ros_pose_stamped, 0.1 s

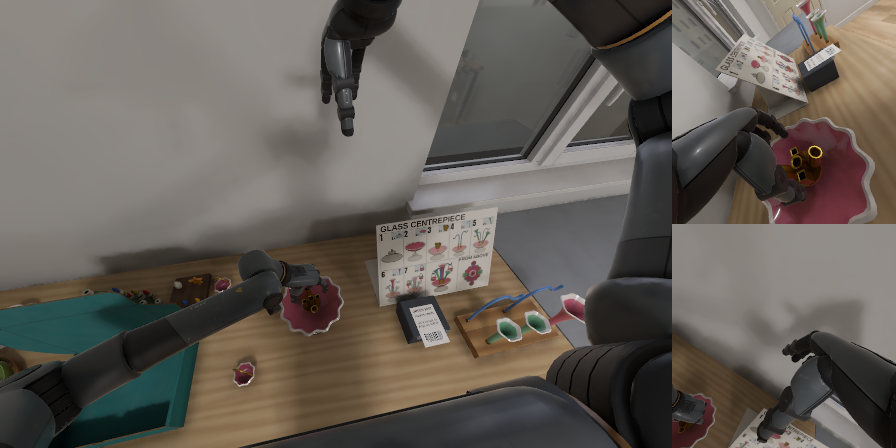R 488 -83 652, 0 0 -100, 100 0 0, 96, tips 17 -13 122, 29 106 123, 6 107 125, -18 107 121. L 447 9 143, 0 -1 -100, -30 96 -1, 50, tips 17 -1 123, 28 -91 125, 6 -44 75, -13 -40 67. Base. Head -10 48. Camera 128 -14 797, 66 -12 -74, -18 -98 0
right_pose: {position: {x: 0.4883, y: -0.0834, z: 0.6520}, orientation: {x: -0.707, y: -0.707, z: 0.000, w: 0.000}}
right_gripper: {position: 0.0960}
right_thumb: {thumb_x: 0.0168, thumb_y: -0.0127, thumb_z: 0.1219}
right_index: {index_x: 0.0291, index_y: 0.1060, index_z: 0.1235}
right_middle: {middle_x: 0.0056, middle_y: 0.1070, middle_z: 0.1246}
right_ring: {ring_x: -0.0180, ring_y: 0.1068, ring_z: 0.1211}
left_pose: {position: {x: 0.4472, y: 0.0092, z: 0.1426}, orientation: {x: -0.149, y: 0.989, z: -0.004, w: 0.001}}
left_gripper: {position: 0.0497}
left_thumb: {thumb_x: 0.0168, thumb_y: -0.0012, thumb_z: 0.1235}
left_index: {index_x: 0.0276, index_y: -0.0907, index_z: 0.1253}
left_middle: {middle_x: 0.0056, middle_y: -0.0440, middle_z: 0.0749}
left_ring: {ring_x: -0.0131, ring_y: -0.0402, ring_z: 0.0667}
base: {forward: 0.0000, left: 0.0000, turn_left: 0.000}
head: {pan: -0.176, tilt: 0.838}

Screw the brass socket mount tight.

right_pose: {position: {x: 0.4886, y: -0.0837, z: 0.6518}, orientation: {x: -0.707, y: -0.707, z: 0.000, w: 0.000}}
left_pose: {position: {x: 0.4475, y: 0.0097, z: 0.1288}, orientation: {x: -0.166, y: 0.986, z: -0.004, w: 0.001}}
left_thumb: {thumb_x: 0.0171, thumb_y: -0.0020, thumb_z: 0.1238}
left_index: {index_x: 0.0279, index_y: -0.0905, index_z: 0.1252}
left_middle: {middle_x: 0.0056, middle_y: -0.0440, middle_z: 0.0750}
left_ring: {ring_x: -0.0132, ring_y: -0.0402, ring_z: 0.0668}
base: {forward: -0.0001, left: 0.0000, turn_left: 0.000}
